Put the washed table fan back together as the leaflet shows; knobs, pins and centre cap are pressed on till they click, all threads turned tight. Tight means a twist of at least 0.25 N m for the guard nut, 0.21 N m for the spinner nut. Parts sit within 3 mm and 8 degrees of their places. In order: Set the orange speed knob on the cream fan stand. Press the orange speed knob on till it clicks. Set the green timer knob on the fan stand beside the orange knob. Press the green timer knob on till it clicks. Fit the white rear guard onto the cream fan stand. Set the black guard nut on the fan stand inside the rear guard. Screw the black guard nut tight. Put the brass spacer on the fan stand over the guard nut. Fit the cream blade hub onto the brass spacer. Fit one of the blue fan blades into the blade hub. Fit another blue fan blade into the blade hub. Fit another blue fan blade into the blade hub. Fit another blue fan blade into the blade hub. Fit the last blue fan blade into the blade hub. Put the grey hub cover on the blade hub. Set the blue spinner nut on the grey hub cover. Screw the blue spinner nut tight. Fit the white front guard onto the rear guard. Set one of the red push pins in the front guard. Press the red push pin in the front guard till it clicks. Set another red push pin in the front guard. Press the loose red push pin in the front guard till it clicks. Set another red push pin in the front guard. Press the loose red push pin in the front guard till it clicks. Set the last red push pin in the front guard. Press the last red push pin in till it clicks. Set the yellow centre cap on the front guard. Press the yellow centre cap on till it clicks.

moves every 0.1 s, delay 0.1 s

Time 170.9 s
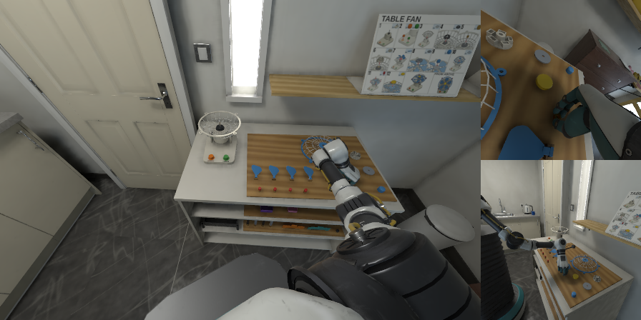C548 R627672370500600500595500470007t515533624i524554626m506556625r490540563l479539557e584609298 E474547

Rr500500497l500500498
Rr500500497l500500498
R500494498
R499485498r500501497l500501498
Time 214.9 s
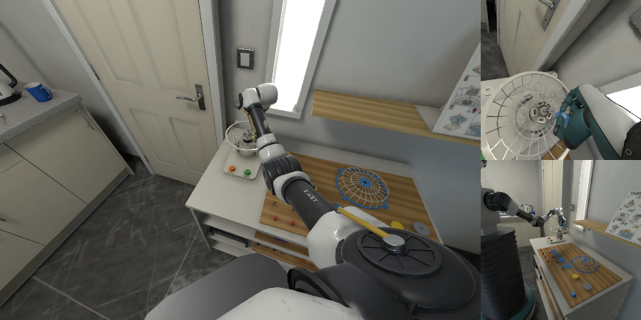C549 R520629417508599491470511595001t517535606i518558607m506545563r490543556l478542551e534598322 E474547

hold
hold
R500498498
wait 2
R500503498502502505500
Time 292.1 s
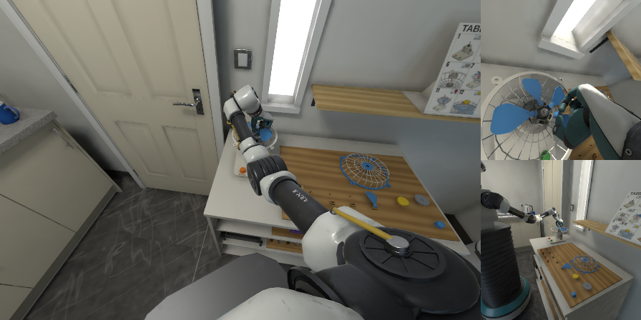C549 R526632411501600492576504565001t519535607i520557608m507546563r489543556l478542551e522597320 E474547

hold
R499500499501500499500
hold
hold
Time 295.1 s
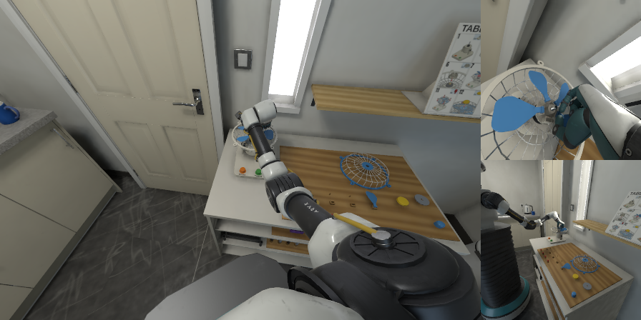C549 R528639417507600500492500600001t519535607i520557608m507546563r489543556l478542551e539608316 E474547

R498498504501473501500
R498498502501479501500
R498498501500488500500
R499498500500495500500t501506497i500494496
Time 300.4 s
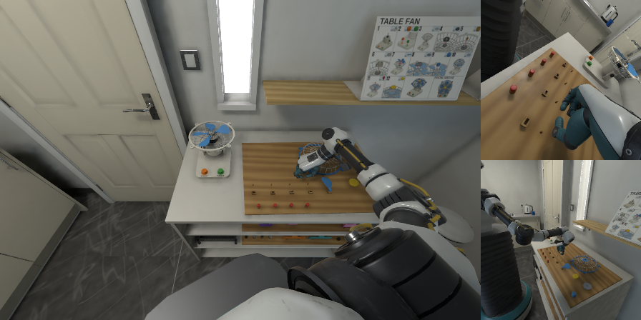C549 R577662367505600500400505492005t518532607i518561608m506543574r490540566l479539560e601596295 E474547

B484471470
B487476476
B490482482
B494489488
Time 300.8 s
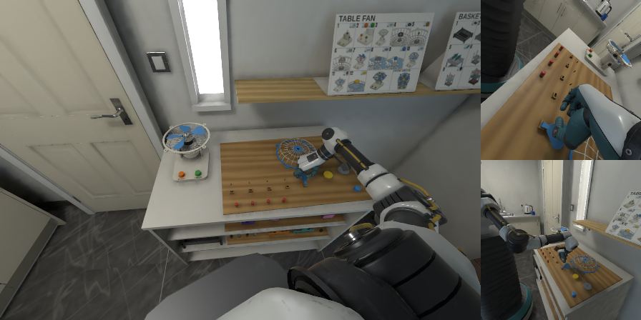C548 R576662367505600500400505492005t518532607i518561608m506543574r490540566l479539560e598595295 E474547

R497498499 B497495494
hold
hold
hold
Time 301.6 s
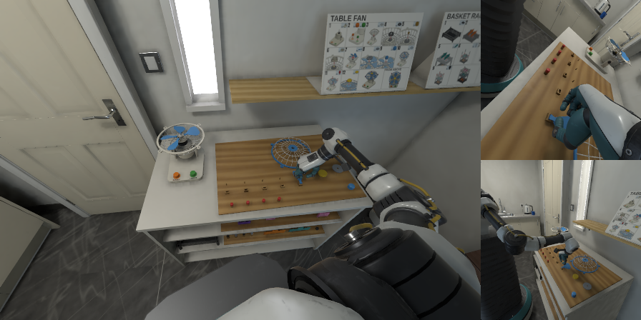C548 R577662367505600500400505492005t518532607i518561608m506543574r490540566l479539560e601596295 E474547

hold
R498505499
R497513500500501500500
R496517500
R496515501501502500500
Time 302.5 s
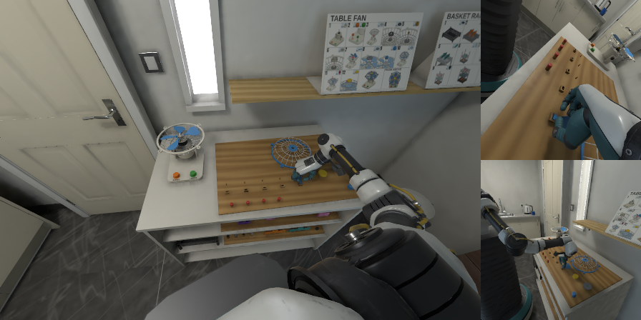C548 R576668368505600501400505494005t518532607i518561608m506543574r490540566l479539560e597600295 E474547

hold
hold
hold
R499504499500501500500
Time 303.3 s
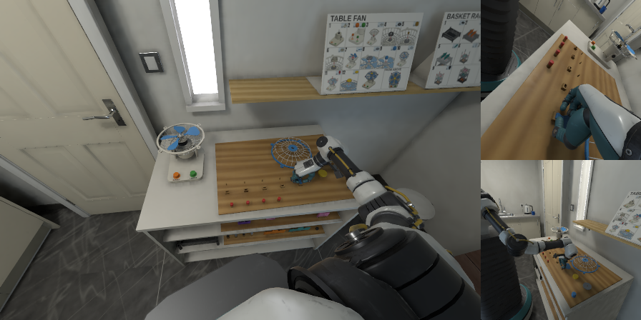C548 R576673368505600500400505496005t518532607i518561608m506543574r490540566l479539560e594603295 E474547

hold
hold
Rt499505500i500495500
Rt500505500
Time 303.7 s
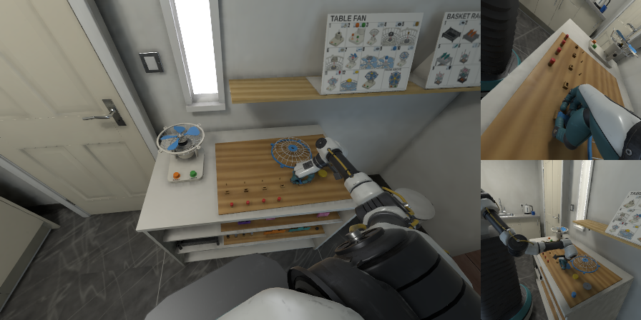C548 R576674368505600500400505496005t518532607i518561608m506543574r490540566l479539560e594603295 E474547

Rt500500499i500499499
Rt501502498i501496497m500500499r500500499l500500499
Rt501505496i501493495m500500497r500500497l500500497
Rt501508496i502492495l501500497
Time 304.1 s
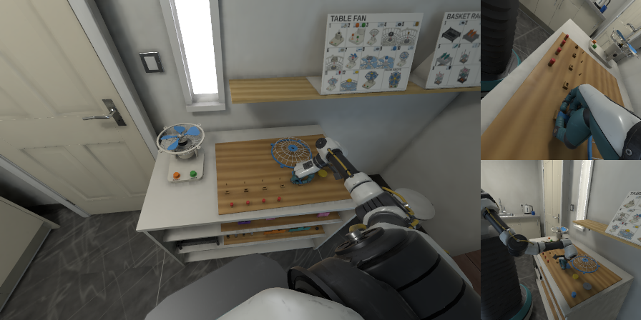C548 R576674368505600500400505495003t517534606i518561608m506543573r490540566l479539559e594603295 E474547

Rt501507497m500500497r500500497l501501497
Ri502491495m500500497r500500497l501501498
Rm500500497r500500497l500500498
Rm500500497r500500497l500500498
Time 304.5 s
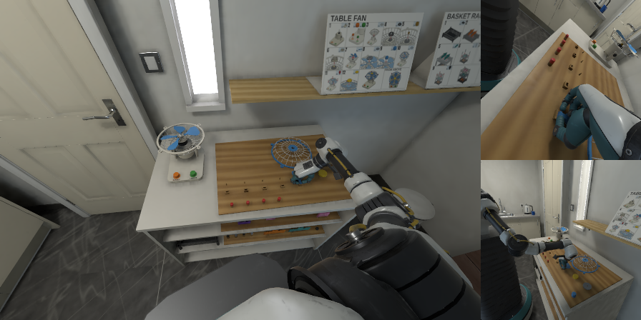C549 R576674368505600500400505495003t518534606i519561608m506543569r490540561l479540555e594603295 E474547

Rm500500497r500500497l500500498
Rm500500497r500501497l500501498
Rm500500497l500501498
Rr500501498l500501498
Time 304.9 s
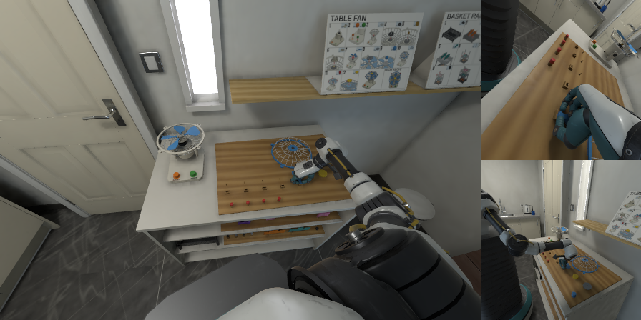C549 R576674368505600500400505495003t518534606i519561608m506543565r490541558l478541553e594603295 E474547

Rm500501498r500501499
Rr500501499l500501499
Rm500501499r499501499
Rr499501499
Rt501506498r500502499
hold
Rr500501500
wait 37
Rt502506498i501491494
hold
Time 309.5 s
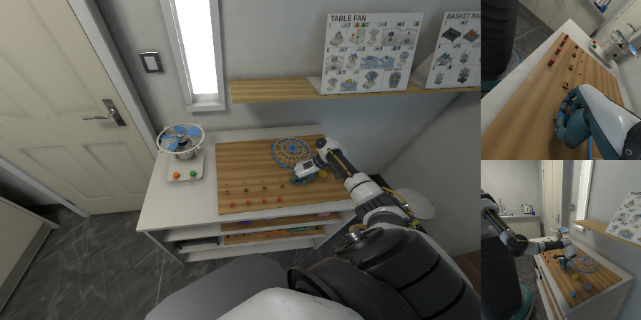C549 R576674368505600500400505495003t518534606i519561608m506545563r490543556l478542551e594603295 E474547

hold
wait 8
R499497499t501506498
R499496499
hold
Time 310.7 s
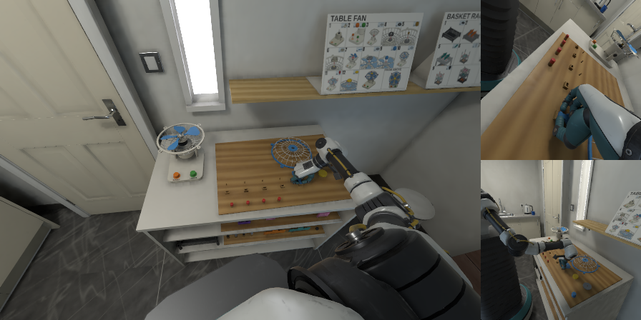C548 R576674368505600500400505495004t518534606i518560608m506545563r490543556l478542551e594604295 E474547

R499495499t500507496i501495498
R499494499
R499486499
R498477499t500507497i501494498
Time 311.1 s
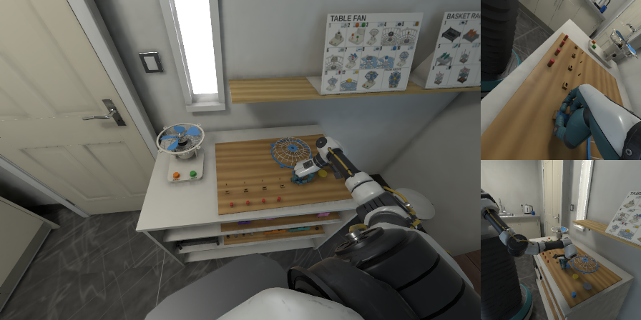C548 R576673368505600500400505496001t518535606i519558607m506545563r490543556l478542551e594603295 E474547

R497464500
R494457503500501500500
R486459509500508500500t501508496i501492496
R476466516500515499500
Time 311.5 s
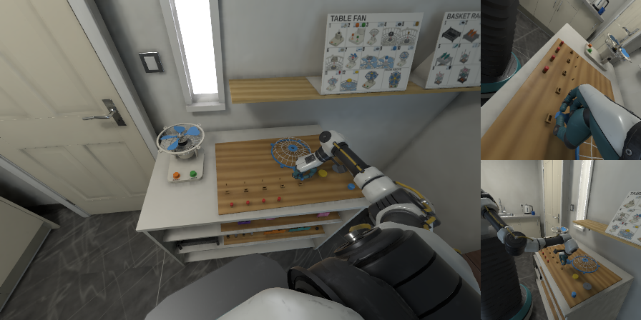C548 R575660369505600500400505496001t517535606i518558607m506545563r490543556l478542551e601595295 E474547

R468473522501520499500
R465475526501522499500
R463476527501523499500
R464477526501522499500
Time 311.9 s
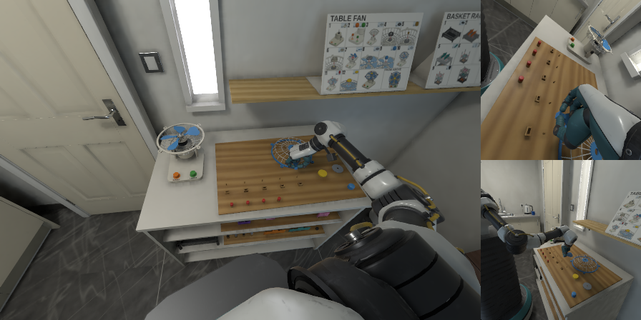C548 R565651376507600500402507518001t517535606i518558607m506545563r490543556l478542551e600596296 E474547

R468480523501520499500
R474483519501519499500
R481488513500520499500
R487491509500521499500
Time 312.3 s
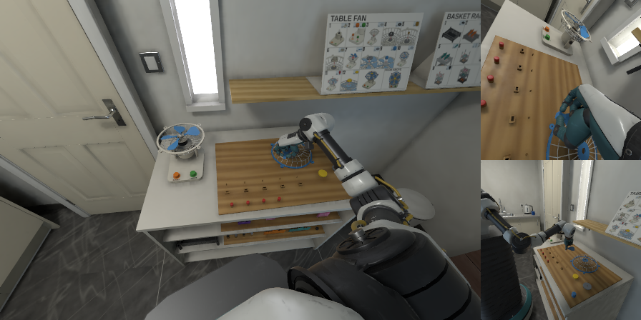C549 R553644385508600498412508546001t517535606i518558607m506545563r490543556l478542551e589604300 E474547

R490493506500521499500
R491493506500522499500
R490493506500522500500
R490493506500522500500
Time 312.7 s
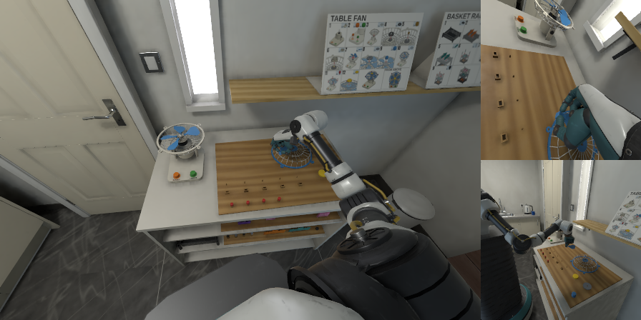C548 R549642388508600495428509569001t517535606i518558607m506545563r490543556l478542551e584608300 E474547

R490492506500522500500
R491493506500522499500
R491493506500522499500
R491493506500522499500
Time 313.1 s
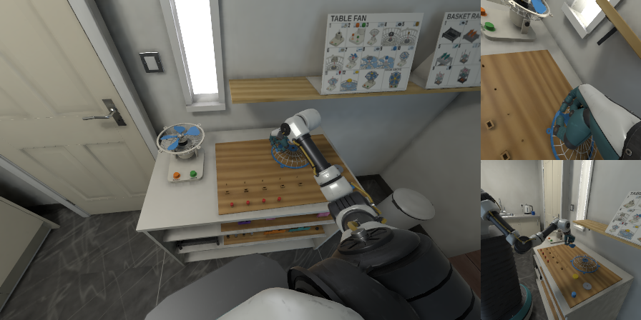C548 R546639391506600493450509586001t517535606i518558607m506545563r490543556l478542551e576613301 E474547

R491492506500522499500t501507497
R491493506500522499500
R490493505500522499500
R491493506500522499500
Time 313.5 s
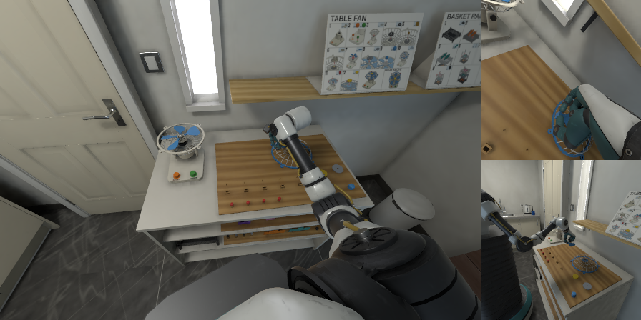C548 R543638393505599491473510596001t518535606i518557607m506545563r490543556l478542551e568615302 E474547

R491493506500522499500
R491493506500522499500
R491493505500522499500
R491493505500522500500
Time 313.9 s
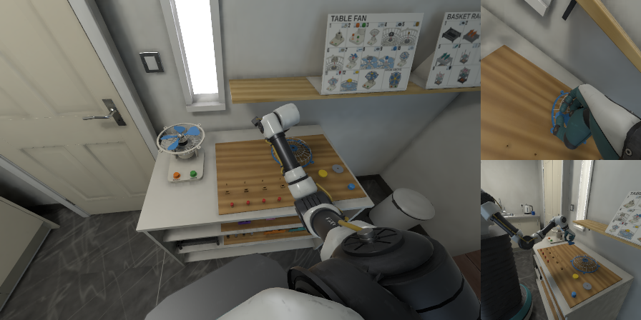C549 R539635396502599490505510599001t518535607i518557607m506545563r490543556l478542551e554617306 E474547

R491492505500522500500
R491492506500522499500
R491493506500522499500
R491493506500522499500
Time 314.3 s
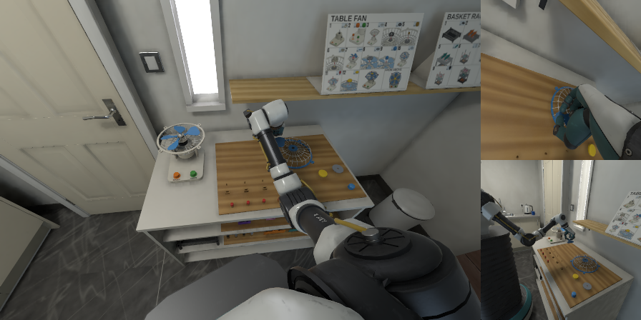C549 R537634398500599489529510595001t518535607i518557607m506545563r490543556l478542551e546616308 E474547

R491493505500522500500
R491492505500522500500
R491492505499522499500
R491493505499522499500
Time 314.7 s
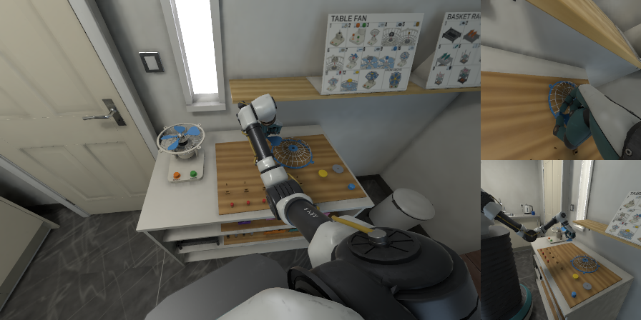C549 R533631401496599489558511581001t518535607i518557607m506545563r490543556l478542551e534610313 E474547

R491493506500522499500
R491493505500521499500
R494494503500514499500
hold
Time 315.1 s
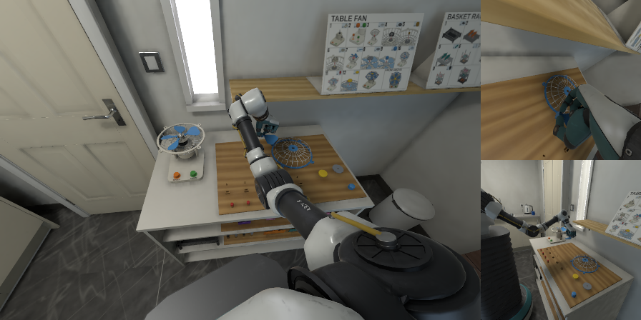C549 R530630403495599490576511564001t518535607i518557607m506545563r490543556l478542551e528605317 E474547

hold
hold
hold
B500501501
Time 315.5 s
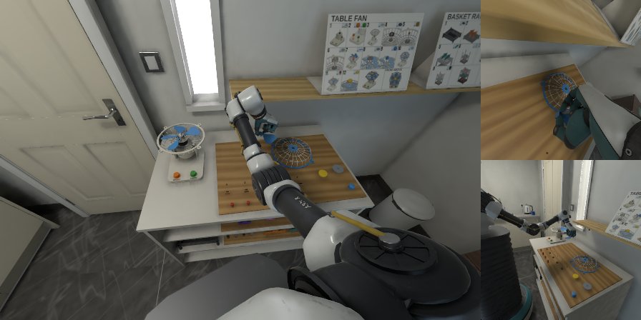C549 R530629403495599490580510560001t518535607i518557607m506545563r490543556l478542551e527603318 E474547

B504504509
B511510524
B518518542
R495499501500500500500 B523525556
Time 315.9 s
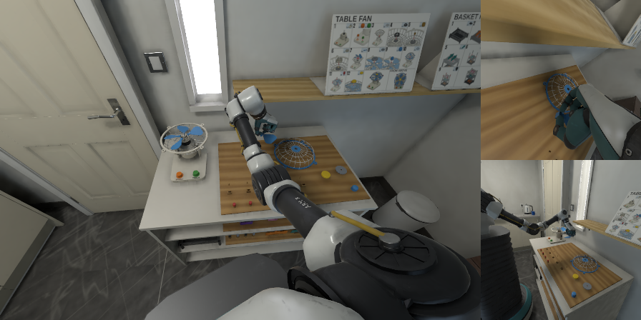C548 R529629404494599490579511560001t518535607i518557607m506545563r490543556l478542551e525603319 E474547

B528530567
B529532571
B528531569
B525528562
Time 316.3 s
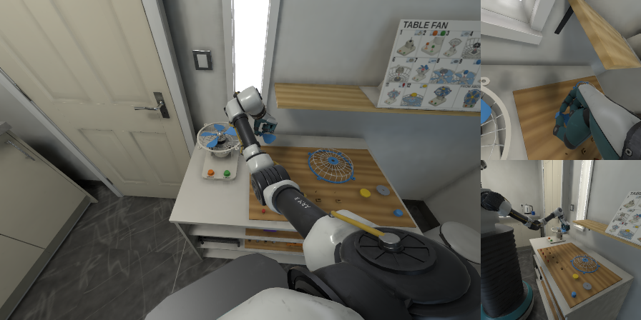C549 R529629403495599489579511560001t518535607i518557607m506545563r490543556l478542551e523603318 E474547

B521522550
B514515534
B507507516
hold
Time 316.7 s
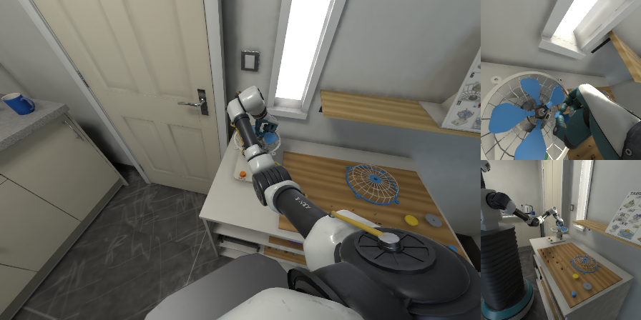C549 R531629403495599490580510560001t518535607i518557607m506545563r490543556l478542551e529603317 E474547

R502498498t502507497i502492495
hold
hold
hold
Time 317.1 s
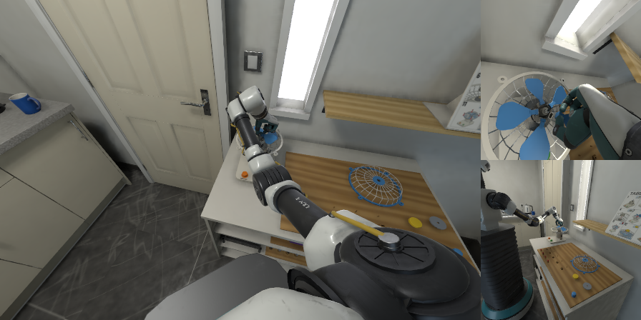C548 R530629403494599490579511560001t519535607i519557607m506545563r490543556l478542551e526603318 E474547

hold
hold
hold
hold
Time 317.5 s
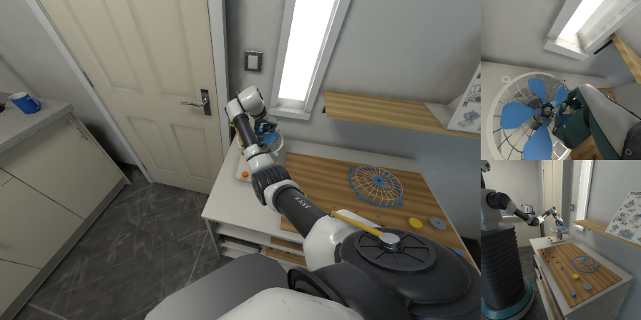C549 R530629403494599490579511560001t519535607i519557607m506545563r490543556l478542551e527603317 E474547

hold
hold
R501504498504498495500
R503510497507495491500
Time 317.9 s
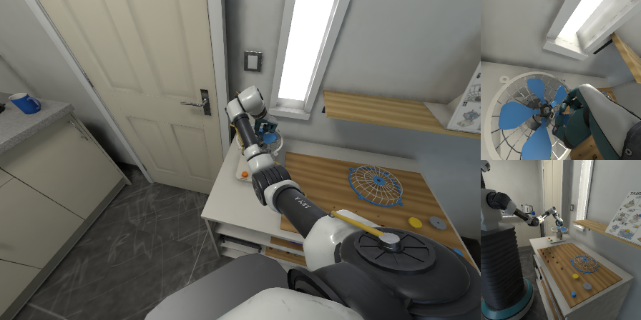C549 R529629403494599490579511560001t519535607i519557607m506545563r490543556l478542551e527603318 E474547

R504515495509494487500
R503513496509494488500
R502509497506496492500
R501503498
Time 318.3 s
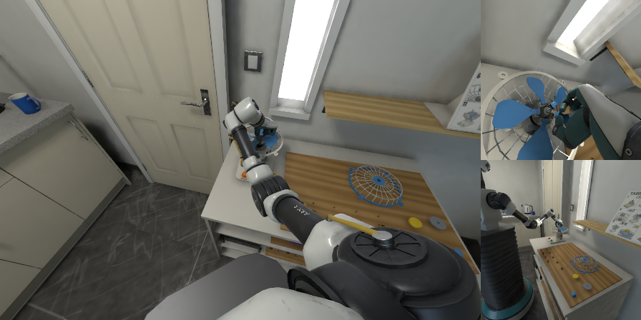C549 R531634403508600500576494565001t519535607i519557607m506545563r490543556l478542551e527610311 E474547

hold
hold
R499500499
R499503499
R499505499
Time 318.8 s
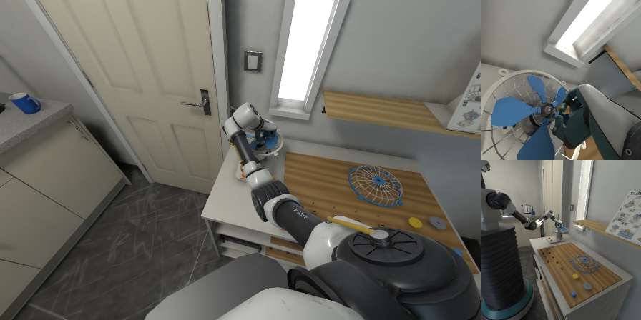C549 R532636403511599502574491566001t519535607i519557607m506545563r490543556l478542551e527612310 E474547

R499505499
hold
hold
hold
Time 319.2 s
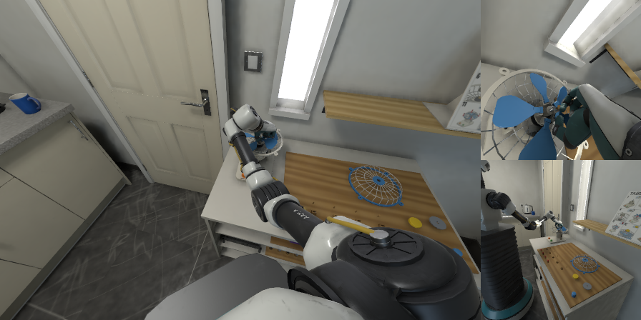C548 R532637404511599503574490566001t519535607i519557607m506545563r490543556l478542551e527612310 E474547

R499498498
R500495498
R500494498
hold
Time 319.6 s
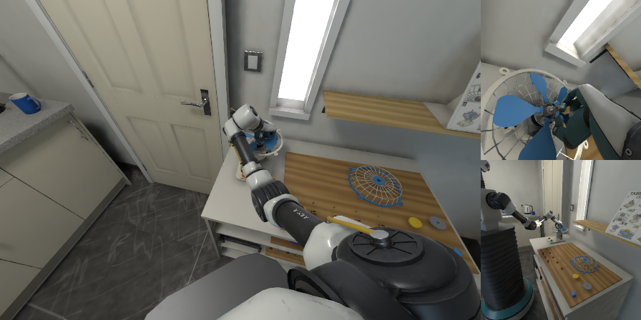C549 R532636403511599502574491566001t519534607i519557607m506545563r490543556l478542551e527612310 E474547

hold
hold
hold
hold
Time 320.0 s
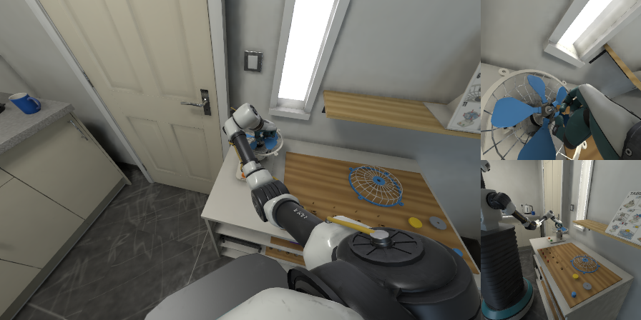C549 R532636403511599502574491566001t519534607i519557607m506545563r490543556l478542551e527612310 E474547

R499500499
R499501499
R499502499
R499502499
hold
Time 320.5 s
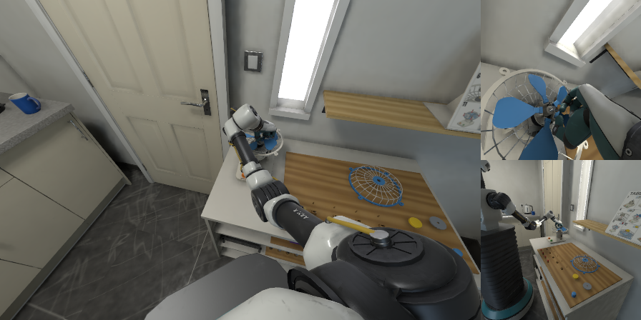C549 R532637403511599502574491566001t519534607i519557607m506545563r490543556l478542551e527612310 E474547

R499500498
hold
hold
R500498499
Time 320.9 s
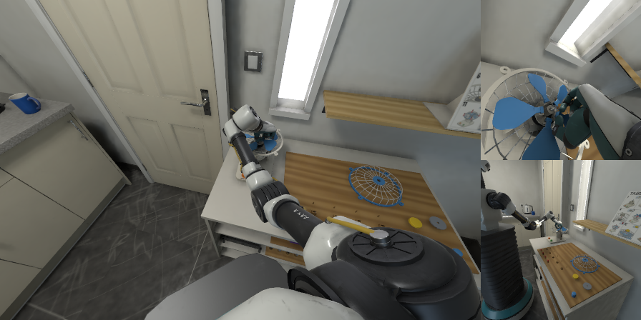C549 R532638403511599502574491566001t519534607i519557607m506545563r490543556l478542551e527612310 E474547

R500500499
R500504499
R500505499t500504499i500496498
Rt501500500i500499500
Rt500498500i500502500
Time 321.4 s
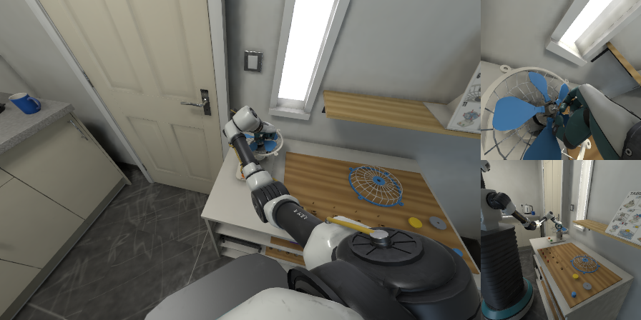C549 R532639403511599502574491566001t519534607i519557607m506545563r490543556l478542551e527612309 E474547

Rt500496500i500504500
hold
hold
R499500498
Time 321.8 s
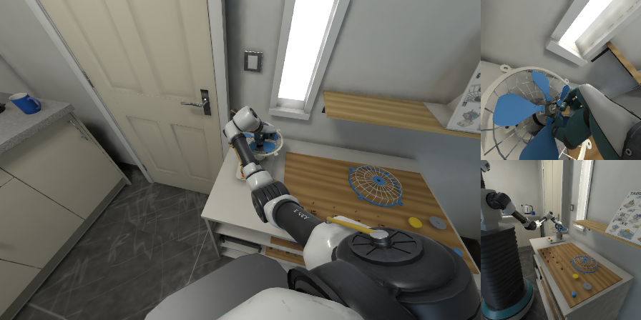C548 R532639403510599502574491566005t519532607i519560607m506545563r490543556l478542551e527612310 E474547

Rt500498500
R499495498
R499487498
R499477499
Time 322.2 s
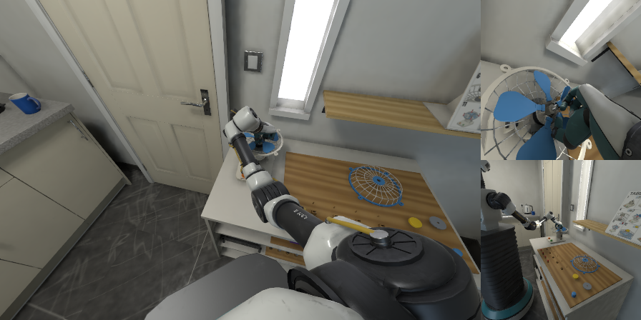C549 R532639403510599502574491566008t519530606i519561607m506545563r490543556l478542551e527612310 E474547

R499470499t500501500i500501500m500499502r500499502l500499501
R500474498t499501500m500499506r500498503l501498503
R500484498t499501500i499501501m500498507r500498507l501498506
Ri499501501m500499507r500500505l500500504
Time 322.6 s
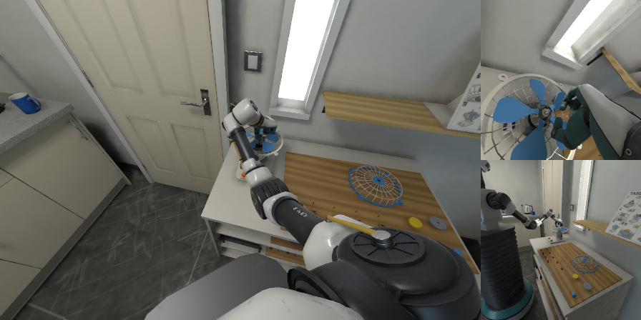C549 R532630403511599502574491566007t518531607i519562607m506543567r490542558l478540553e526610311 E474547

Rm500500505r500499503l500499503
Rm500501504r500500502l500500502
Rm500500501r500500502
Rt500497504i499505506m500500504r500500502l501500502
